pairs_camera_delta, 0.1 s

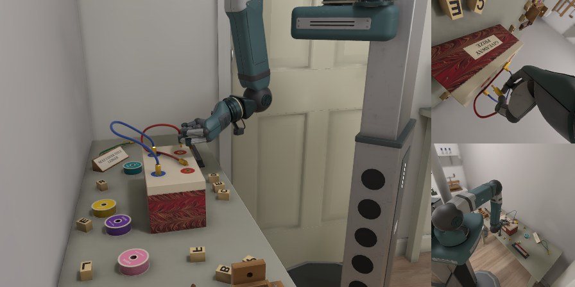R -95 -22 943, -98 15 11, -3 47 -88, 0, tips 17 36 106, 19 56 107, 7 45 63. Base. Camera 1241, -2 -95 -32

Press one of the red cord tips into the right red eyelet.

position x=-1 y=+7 z=+4 rotation rx=+0.0 ry=-1.1 rz=+3.3 thumb thumb_x=+2 thumb_y=+9 thumb_z=-5 index index_x=+1 index_y=-8 index_z=-5 middle middle_x=+0 middle_y=+0 middle_z=+0 | base forward=+0 left=+0 turn_left=+0.0
